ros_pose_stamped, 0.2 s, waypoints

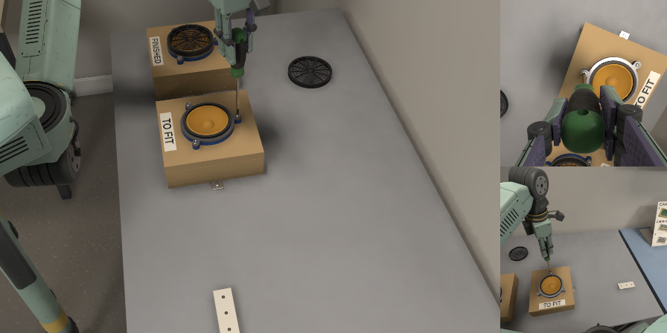R 604 -56 264, 0 0 -100, -99 11 0, 31. Base. Camera 124 -688 873, 40 50 -77, 78 -63 0
pose: {position: {x: 0.6044, y: -0.0563, z: 0.2643}, orientation: {x: -0.667, y: 0.745, z: -0.001, w: 0.000}}
gripper: {position: 0.0313}
base: {forward: 0.0000, left: 0.0000, turn_left: 0.000}

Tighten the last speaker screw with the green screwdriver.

pose: {position: {x: 0.6043, y: -0.0549, z: 0.2643}, orientation: {x: -0.832, y: 0.554, z: 0.000, w: 0.001}}
gripper: {position: 0.0182}
base: {forward: 0.0000, left: 0.0001, turn_left: 0.000}
